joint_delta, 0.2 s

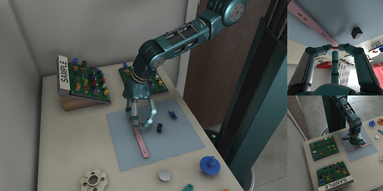R joints -31 -1 79 -15 -57 -94, 354 216 814, -7 48 -88, -73 57 37, 13, tips 0 -18 153, 16 9 153, -7 4 149. Torso joints 839. Base. Camera 309 686 1370, 5 -74 -67, -100 -6 0

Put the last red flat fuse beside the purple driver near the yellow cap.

R483504508442426599487t500505498i492496496m499501501 B500500500
